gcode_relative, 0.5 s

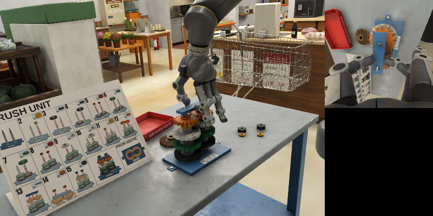R 485 296 981, 21 4 -98, -96 -21 -21, 23, tips 0 -25 158, 30 103 174, 0 21 160, -30 95 176. Base. Camera -225 771 1306, 83 -43 -35, -49 -87 -9

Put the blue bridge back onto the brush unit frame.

G91 G1 X0.2 Y0.0 Z-8.6 A0.0 B0.0 C0.0 S8.3
M100 (thumb) 0.0 -2.2 1.0
M100 (index) 0.0 -2.9 2.0
M100 (middle) 0.0 2.9 0.7
